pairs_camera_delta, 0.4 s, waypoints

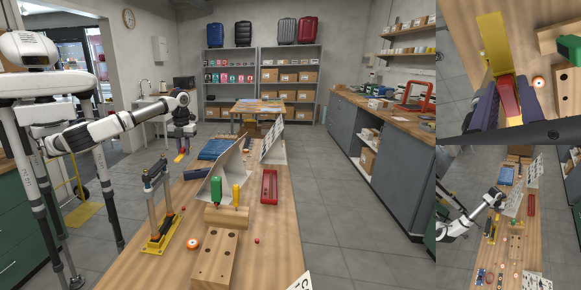R -144 29 963, 3 94 34, 97 5 -22, 23. Base. Camera 685, -3 -94 -35

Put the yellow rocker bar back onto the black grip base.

position x=-54 y=-3 z=-86 rotation rx=+0.2 ry=-0.2 rz=+0.7 grip=-23 | base forward=+0 left=+0 turn_left=+0.0
